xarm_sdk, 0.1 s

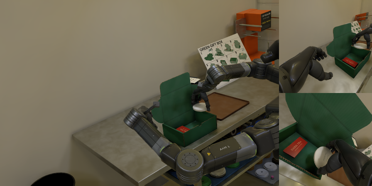R 551 8 130, -1 0 -100, 100 -6 -1, 83, tips 15 -2 125, 21 96 126, 4 97 125, -13 94 121, -27 92 108. L 571 339 192, 5 -59 -81, -84 41 -35, 60, tips 15 -9 125, 21 -84 126, 4 -85 125, -12 -85 122, -27 -87 109. Base. Camera -475 1245 914, 71 -59 -38, -67 -73 -14
right.set_servo_cartesian([550.8, 8.3, 130.1, -179.6, 0.2, 86.5])
right.set_gripper_position(738)
right.move_thumb(15.2, -1.7, 125.2)
right.move_index(21.1, 96.3, 125.8)
right.move_middle(3.7, 97.1, 125.1)
right.move_ring(-12.9, 93.5, 121.2)
right.move_little(-27.3, 92.3, 108.1)
left.set_servo_cartesian([570.8, 338.6, 191.8, -156.8, -28.5, -127.6])
left.set_gripper_position(534)
left.move_thumb(15.2, -9.2, 124.5)
left.move_index(21.1, -84.5, 125.6)
left.move_middle(3.9, -84.6, 125.3)
left.move_ring(-12.4, -85.4, 121.5)
left.move_little(-27.1, -87.1, 109.1)
base.move(0.0, 0.0, 0.0)

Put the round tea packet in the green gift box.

right.set_servo_cartesian([557.0, 36.4, 127.8, -180.2, 0.1, 84.1])
right.set_gripper_position(608)
right.move_thumb(15.8, 11.9, 126.6)
right.move_index(20.8, 87.0, 126.9)
right.move_middle(3.8, 92.8, 125.3)
right.move_ring(-13.0, 93.4, 121.2)
right.move_little(-27.7, 94.1, 108.0)
left.set_servo_cartesian([570.7, 338.3, 191.8, -156.8, -28.5, -127.6])
left.set_gripper_position(531)
left.move_thumb(15.3, -9.0, 124.5)
left.move_index(21.0, -85.0, 125.6)
left.move_middle(3.9, -84.9, 125.3)
left.move_ring(-12.5, -85.6, 121.5)
left.move_little(-27.1, -86.9, 109.1)
base.move(-0.1, 0.1, 0.0)
